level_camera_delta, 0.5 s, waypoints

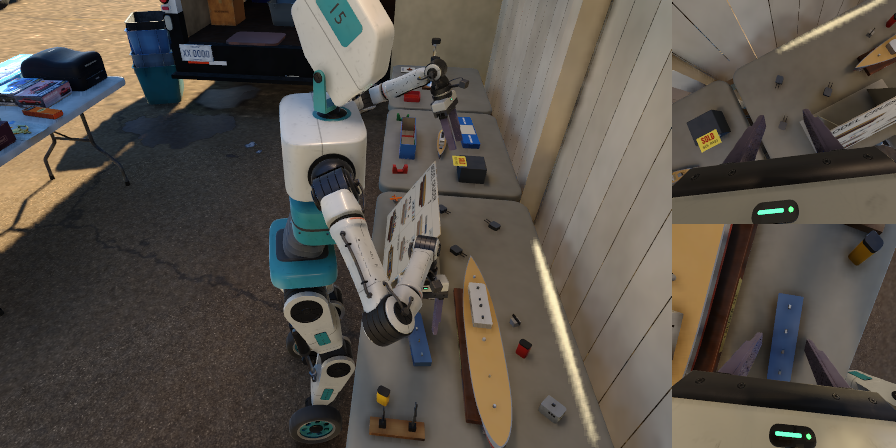R 232 974 783, 0 97 -23, -100 0 -3, 79. L 423 697 1386, 36 91 -20, -47 0 -88, 70. Base. Camera 1016, 0 61 79, 100 0 0

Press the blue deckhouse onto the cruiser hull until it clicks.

R499525493500501500493 B500500500
